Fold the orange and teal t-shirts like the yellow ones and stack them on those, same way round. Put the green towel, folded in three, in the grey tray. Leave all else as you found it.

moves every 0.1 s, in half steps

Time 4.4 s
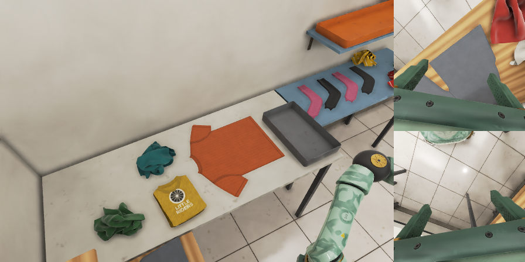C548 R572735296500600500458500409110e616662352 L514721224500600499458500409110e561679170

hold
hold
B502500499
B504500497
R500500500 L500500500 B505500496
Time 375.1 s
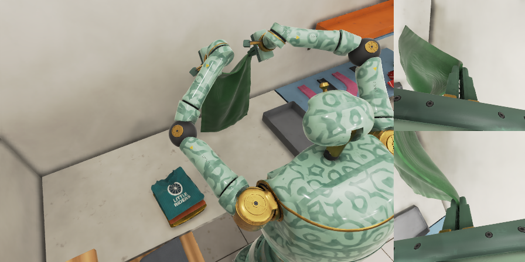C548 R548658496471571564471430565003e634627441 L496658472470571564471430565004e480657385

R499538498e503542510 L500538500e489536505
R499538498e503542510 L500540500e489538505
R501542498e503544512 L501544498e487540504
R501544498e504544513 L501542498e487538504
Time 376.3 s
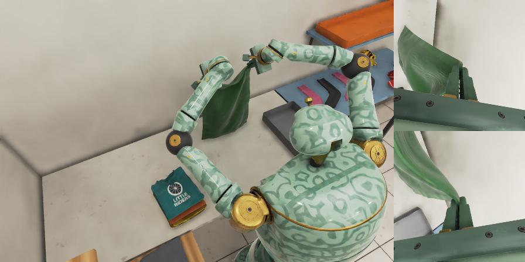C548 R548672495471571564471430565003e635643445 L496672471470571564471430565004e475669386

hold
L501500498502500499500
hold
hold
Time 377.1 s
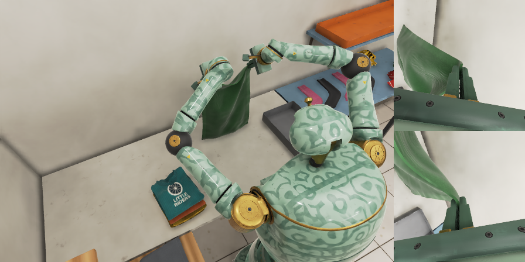C548 R548672495471571564471430565003e635643445 L496672471471571564470429564004e475670386

hold
hold
hold
hold
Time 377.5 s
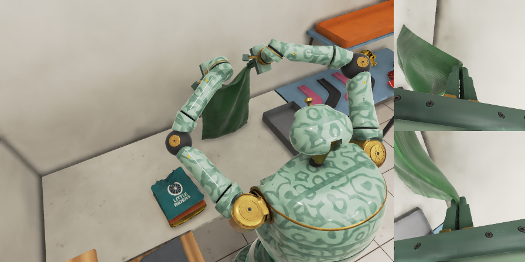C548 R548672495471571564471430565003e635643445 L496672471471571564470429564004e475670386

hold
hold
hold
hold
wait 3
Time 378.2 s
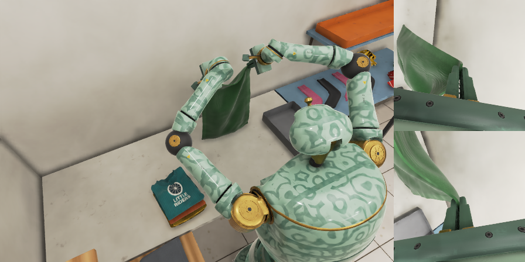C548 R548672495471571564471430565003e635643445 L496672471471571564470429564004e475670386

hold
hold
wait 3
R505502496 L500498494
R510504493 L502500487498500499500
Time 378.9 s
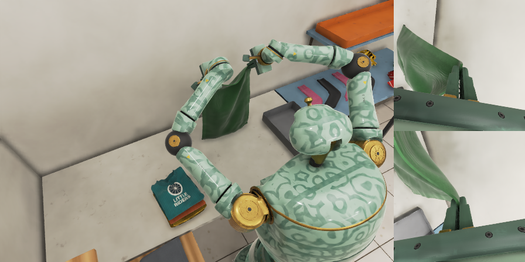C548 R549673495471571564471430565003e635643445 L496672470471571564470429564004e474670386

R517510489498498499500 L506504477496500499500
R526516482495498497500 L509506468495500497500
R532524474493500496500 L513512459493500496500
R532528468493500496500 L517520453490500495500
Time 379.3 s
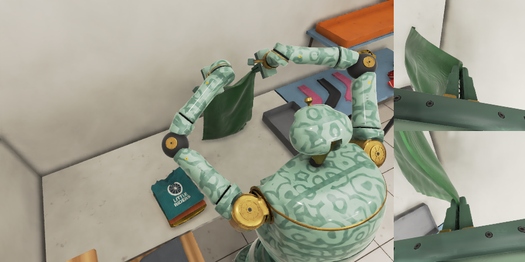C548 R554677491472574561469433567003e641644446 L498674463472574561469433567004e472669383

R530532462491500497500 L517526451488500495500
R530536460488500495500 L519532453488500495500
R525540459488500493500 L520536454488500495500
R521540458490500495500 L519536457488500495500
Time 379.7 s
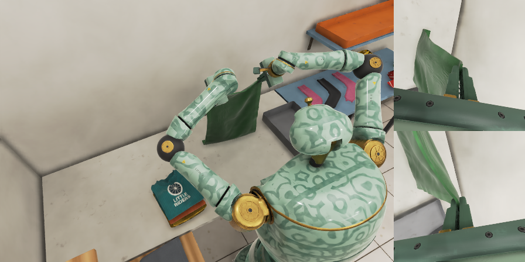C548 R560685482474579555467439572003e646645446 L502682453475580555467440573004e468667379

R519542457490500495500 L519540457488500495500
R519542459488500493500 L519542457488500493500
R519542459488500493500 L518542461488500493500
R517544459488500495500 L518542461488500495500
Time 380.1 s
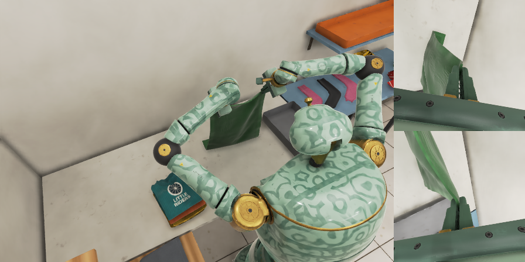C548 R564694473478584549464446576003e649647447 L506691445478585548464447577004e466668375

R518544461488500495500 L518544461488500495500
R518544461486500494500 L518544461488500495500
R519544459488500493500 L518544461488500495500
R517544459488500495500 L518542461488500493500e493518498
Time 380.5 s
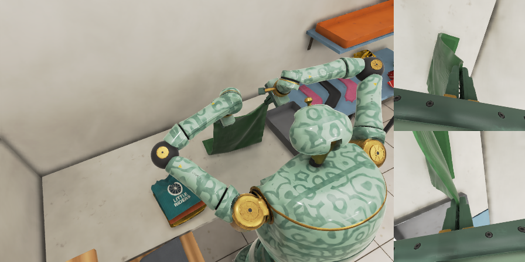C548 R568704465481589542462454581003e651650448 L510700436481589541463455581004e464669373

R517544459488500495500 L518542461488500493500e493516496
R518544461486500494500 L518544461488500493500e492514494
R520542461485500492500 L518542461486500494500
R521544458485500492500 L519542459484500494500
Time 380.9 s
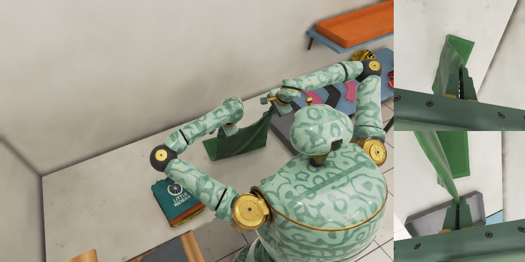C548 R572714457486593532461465585003e651653450 L514710428486594532461465585004e462672372

R519542459486500494500 L519540459486500494500
R519542457484500494500 L519542459485500492500
R519542457483500492500 L518542461485500492500
R519544459485500492500 L518544461484500494500
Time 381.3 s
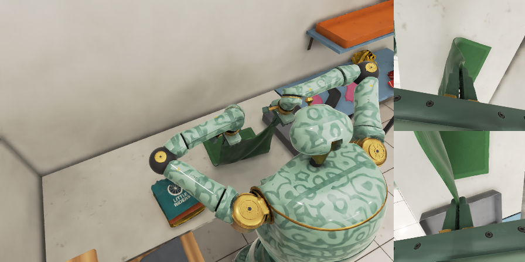C548 R576723448490597522459476588003e652657452 L518719420490597522459476588004e461675372

R518546461485500492500 L518544461484500494500
R516546464483500492500 L516544464485500492500
R516546464481500493500 L515546466483500491500
R515548466481500493500 L514548469483500491500e497538503
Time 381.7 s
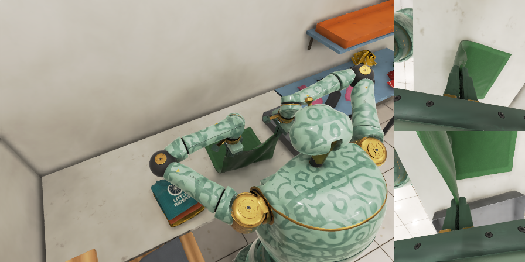C548 R580733440496599510458489590003e651662454 L521729412496599509458490590004e460680372

R514548471481500491500 L514548471483500492500e500540506
R514548471483500491500 L513546473483500492500
R512542476485500492500 L512542476483502492500
R509534481488500495500 L509534481486500494500
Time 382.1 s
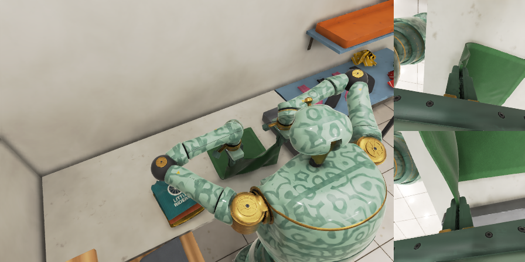C548 R582743435502600498458503591003e649669457 L524739407501600497459503591004e460688373

R507524488491500497500 L507522488491500497500
R504514493 L504512493495500497500
R501506496498500499500 L501506496
hold
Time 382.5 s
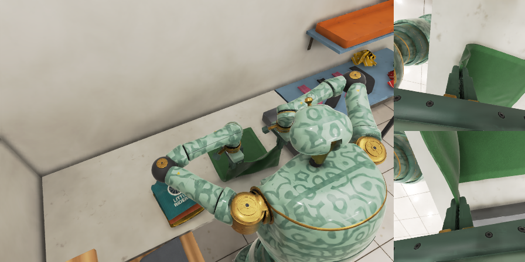C548 R583746433503600494458506591003e648672458 L524742405503600494458507591004e460691373

hold
R502498499
hold
hold
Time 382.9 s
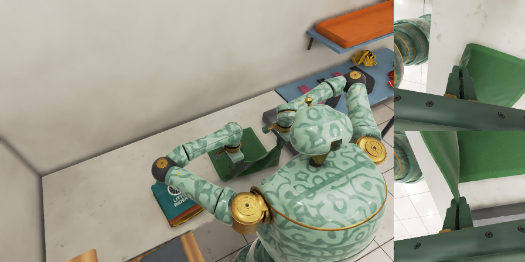C548 R583746433503600494458506591003e648672458 L524741406503600494458507591004e460691373

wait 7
R500500500498500501500 L501500502
R499502502496500499500 L497500505498500499500
R497506503495500497500 L493504511495502497500
R495510506493502496500e488502501 L490506515493502498500
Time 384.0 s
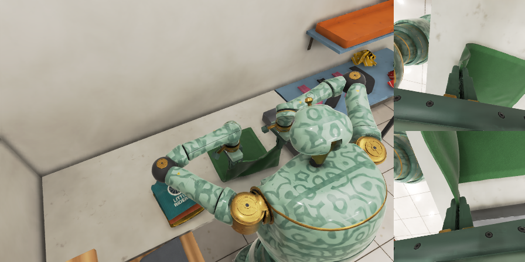C548 R583747434504600492458509590003e648672458 L523742407504600492459509591004e460691373

R494512508491502497500 L487508520491502497500
R492516509488502495500 L485512525488502495500
R491518511486504494500 L483516526488502493500
R491520513486504494500 L483518528488504493500
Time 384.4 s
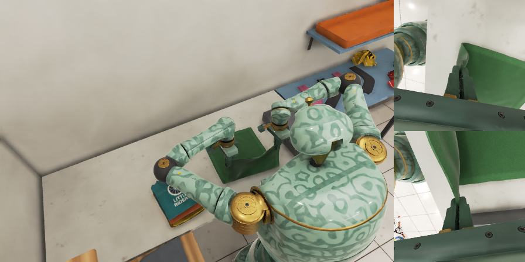C548 R581750436507598483461518590003e645675459 L520745412508598483461518590004e461694374

R491520513486504496500 L483518528486504496500
R491520513486502496500 L485522527486502496500
R492522515486502494500 L485524527486502496500
R490524515486502494500 L485528527486502494500
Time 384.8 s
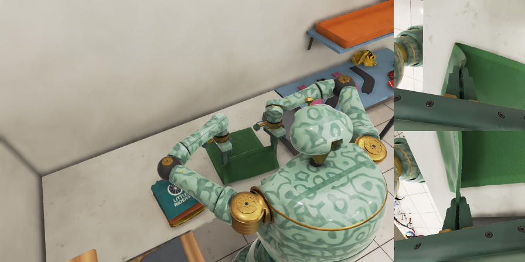C548 R579755439511596473464530588003e642679460 L517749418511596473464529588004e464697378

R490526515486502494500 L485530527486502494500
R492526517486504494500 L487532525488502495500
R492528515486504494500 L488534524488504495500
R494528514486502496500 L490534522486502494500
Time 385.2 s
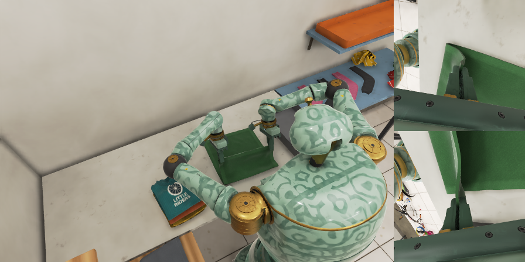C548 R577761443515591462467541585003e636684461 L514757424515591462467540585004e469701383

R493526512486502496500 L490534522486502496500
R495526512486502496500 L491534519488502495500
R495528510488502495500 L492534517489502497500
R495528510488500495500 L494536514489500497500
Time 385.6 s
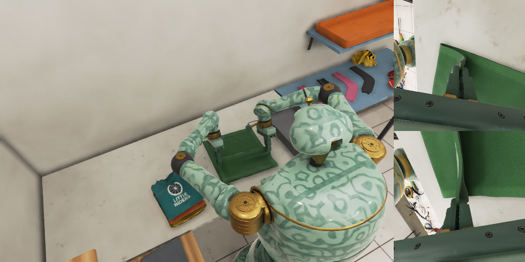C548 R575767446517586452470551581003e632690461 L512764428517586453470550581004e475705388

R496528507488500495500 L494536514491500497500
R498526507489502497500 L493534512491502497500
R497522505491502497500 L495530510491502497500
R499518504493502498500 L498524509493502498500
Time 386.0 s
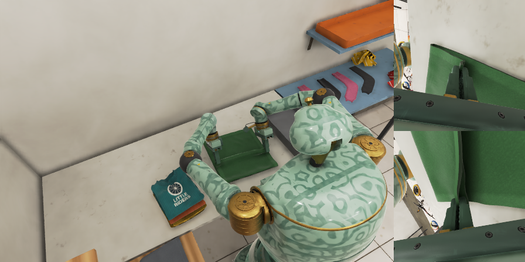C548 R574773447520581445472558576003e627695460 L510772431520582446472558577004e483710393

R499512502496500499500 L499516504496500499500
R500506500498500499500 L498508501
L500502500500500500500
L500500500
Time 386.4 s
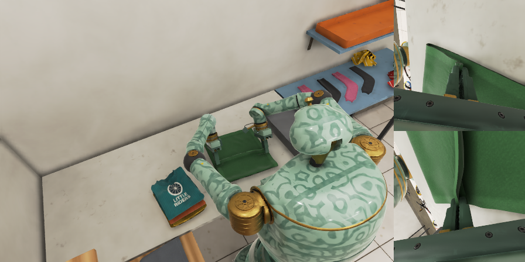C548 R574774448520580443473560575003e625697460 L510774432520580444473560575004e486711394

R502500499
hold
hold
R499498498500500500509
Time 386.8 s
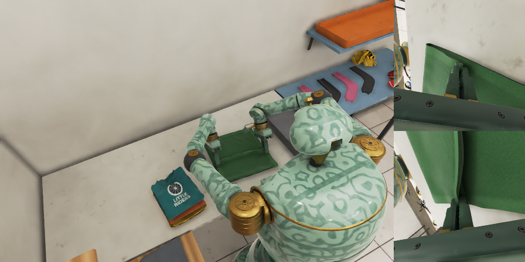C548 R574775448520580443473560575004e625697460 L510774432520580444473560576004e486711394

hold
R500498500500500500510 L501500498500500500506
R500498500500500500506 L500500500
L500498500
